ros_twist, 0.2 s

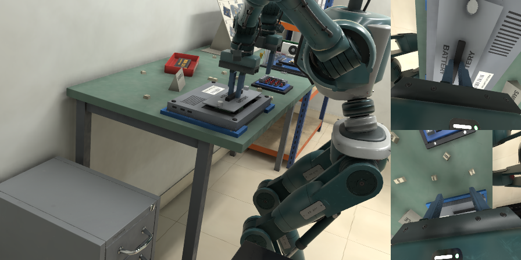R 282 -61 103, 1 0 -100, -97 23 -1, 63. L 314 159 68, -1 0 -100, 98 -18 0, 13. Base. Camera 115 1403 461, 22 -89 -39, -95 -29 12

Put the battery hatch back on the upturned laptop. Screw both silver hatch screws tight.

right_twist: {linear: {x: 0.000, y: 0.000, z: 0.000}, angular: {x: 0.00, y: 0.00, z: 0.00}}
right_gripper: {position: 0.063}
left_twist: {linear: {x: 0.003, y: -0.001, z: -0.025}, angular: {x: 0.00, y: 0.00, z: 0.00}}
left_gripper: {position: 0.000}
cmd_vel: {linear: {x: 0.000, y: 0.000}, angular: {z: 0.00}}
